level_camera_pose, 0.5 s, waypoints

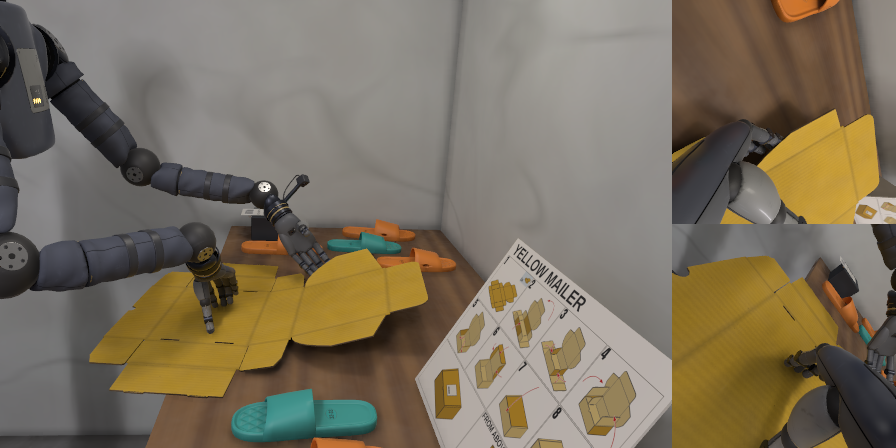R -232 515 1074, 17 99 3, -9 -1 100, 96, tips 17 -13 123, 21 106 124, 2 109 125, -13 107 122, -28 104 102. L -25 426 1251, 43 10 -90, -48 -82 -32, 96, tips 15 12 123, 20 -104 125, 4 -106 125, -13 -107 122, -28 -105 102. Base. Camera 529, 1 28 96, 100 -4 0
R442629518517599503491499600096t500500500i500500500m500500500r500500500l500500500 L494607563543510410452418468096t500500500i500500500m500500500r500500500l500500500 B500500500

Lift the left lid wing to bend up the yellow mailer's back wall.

R441631518516599501490500599091t497504501i500499500m505497501 L484597564520513403427435476096i501499500
